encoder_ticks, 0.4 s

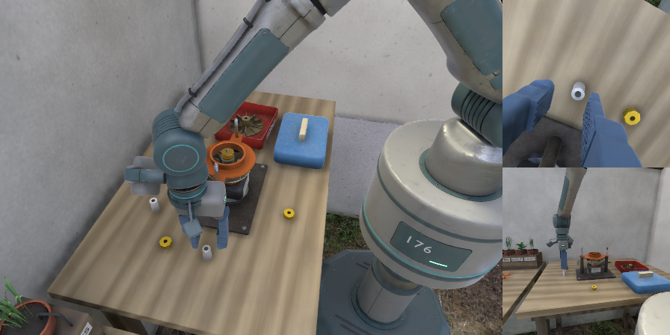R joints 44 42 96 0 43 109, 448 -407 66, -1 0 -100, 45 -89 -1, 37. Torso joints 163. Base. Camera 711 -124 620, -61 -38 -69, -52 85 0
2552,2521,3139,2047,2535,3287,37,163,0,0,2048

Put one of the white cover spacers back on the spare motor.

2552,2530,3141,2048,2522,3287,37,163,0,0,2048
